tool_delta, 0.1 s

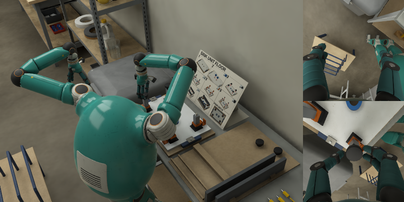R -146 1145 1446, -1 100 1, -36 1 -93, 46, tips 0 -32 145, 12 31 147, -12 31 147. L -526 1083 1515, 0 100 0, 84 0 -54, 126, tips 0 75 145, 12 -74 147, -12 -74 147. Base. Camera 2158, -6 64 77, 100 9 0

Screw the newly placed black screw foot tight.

R499500500499500441501t500500500i500500500m500499500 L500500500 B500500500
